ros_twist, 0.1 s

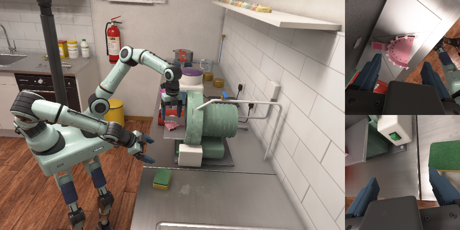R 423 185 103, 19 72 -67, 74 -55 -37, 94. L 346 377 187, 0 0 -100, -39 -92 0, 75. Camera 1063 -332 751, -62 62 -49, 69 72 5

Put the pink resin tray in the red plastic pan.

right_twist: {linear: {x: 0.000, y: 0.000, z: 0.000}, angular: {x: 0.00, y: 0.00, z: 0.00}}
right_gripper: {position: 0.094}
left_twist: {linear: {x: 0.015, y: 0.009, z: -0.099}, angular: {x: -0.02, y: 0.00, z: 0.05}}
left_gripper: {position: 0.075}
